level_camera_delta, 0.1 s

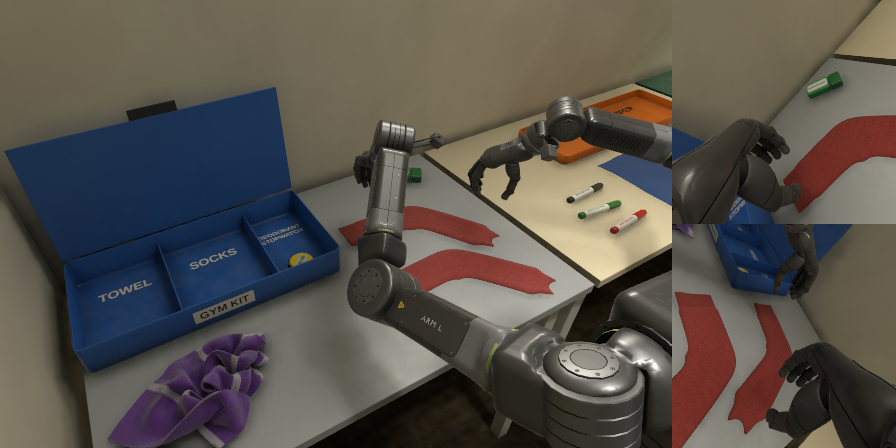R 344 632 871, -1 100 0, -92 -1 38, 45, tips 15 17 124, 21 77 125, 4 77 125, -12 78 122, -27 80 109. L 87 631 889, -1 100 3, 23 3 -97, 42, tips 15 -19 125, 21 -75 125, 4 -76 125, -13 -76 121, -28 -78 109. Base. Camera 777, -2 64 77, 100 3 0

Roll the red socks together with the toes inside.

R499500500500500500501t500500500i500500500m500500500r500500500l500500500 L499501500500500500499t500500500i500500500m500500500r500500500l500500500 B508465537
